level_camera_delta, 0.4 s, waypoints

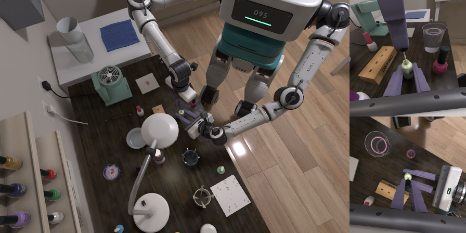R -5 875 439, 0 100 0, 68 0 -73, 15. L -8 973 443, -59 50 63, 73 0 68, 27. Base. Camera 994, -4 91 40, 100 4 0

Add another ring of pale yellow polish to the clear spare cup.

R500528500500500500494 L500500500500500500494 B500500500
